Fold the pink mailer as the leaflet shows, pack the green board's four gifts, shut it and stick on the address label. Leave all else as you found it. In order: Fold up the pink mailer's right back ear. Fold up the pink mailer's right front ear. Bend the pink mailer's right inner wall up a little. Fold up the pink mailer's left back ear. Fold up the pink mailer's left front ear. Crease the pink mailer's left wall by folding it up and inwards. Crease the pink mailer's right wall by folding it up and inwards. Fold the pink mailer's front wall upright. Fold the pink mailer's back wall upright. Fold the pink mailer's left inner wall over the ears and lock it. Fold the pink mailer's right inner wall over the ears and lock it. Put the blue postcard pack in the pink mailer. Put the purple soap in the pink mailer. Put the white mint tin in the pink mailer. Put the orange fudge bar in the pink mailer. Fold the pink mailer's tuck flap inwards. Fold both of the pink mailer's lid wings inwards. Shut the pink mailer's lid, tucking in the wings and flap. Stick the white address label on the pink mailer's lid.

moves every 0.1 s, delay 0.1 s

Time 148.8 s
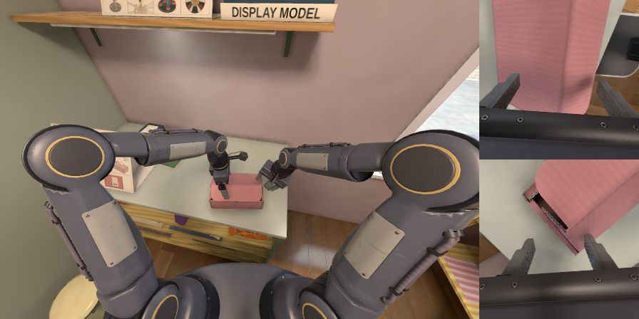C545 R531637353476593526420465549070e567532282 L491632347514599500499500400110e437538295 E500546

hold
R500501499 L499505499
R500503499 L497515500500501500500
L497518501500501500462
R500502499 L498510501500501500500
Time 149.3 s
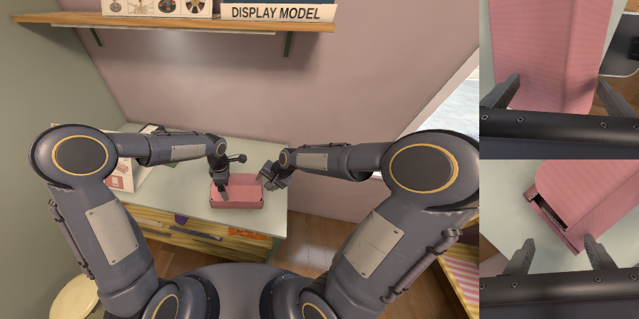C545 R531638353475593526420465549070e567532283 L490636347514599499498500400110e437539296 E500546

L499503502
L500500506
L500499510
L500499510
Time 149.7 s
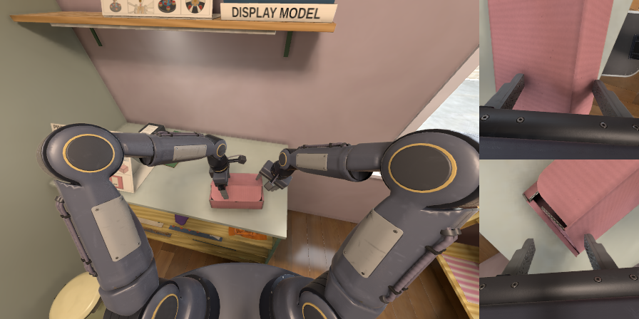C545 R531638353475593526420465549070e567532283 L490638350514599499497500400090e438540299 E500546

L500500507500500500482
hold
hold
hold
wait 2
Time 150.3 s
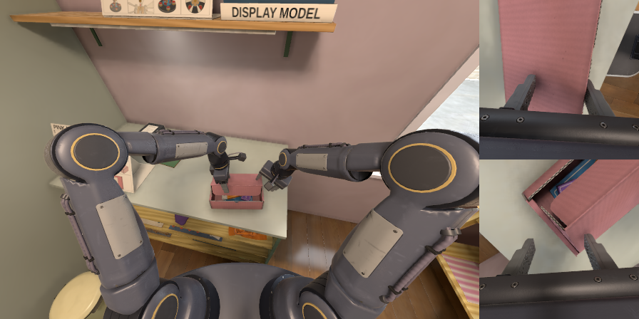C545 R531638353475593526420465549070e567532283 L490638352514599499497500400065e438541300 E500546

R498503497500500500500 L500504498505500500500
R497505495500501500500 L500509496510500500500
R497508496 L500511495512500500500
R499511499 L500512496513500500500e502494491
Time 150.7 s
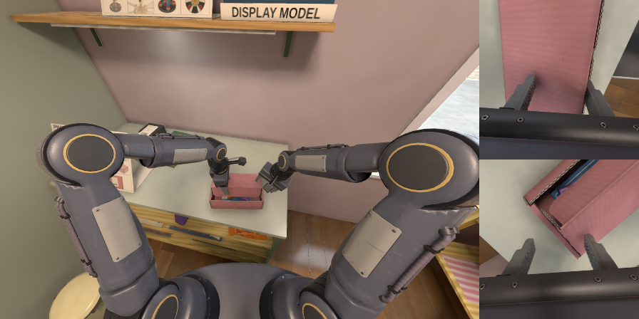C545 R530640352476593526421465550070e567532283 L490640352514599510497510401065e438540298 E500546

R500511500 L500511497511500500500
R500509499 L500508497508500500524
R500506499 L500504496505500500500
R500504499 L500499494
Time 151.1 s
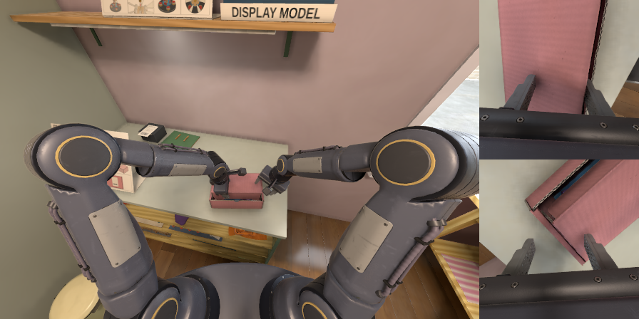C545 R530644352475593526421465550070e566533286 L490645351514596525498526403066e440537294 E500546

R500505500 L500490493
R500507499 L499483494
R500509499 L494477494504500499500
R500511500 L488474494510500499500
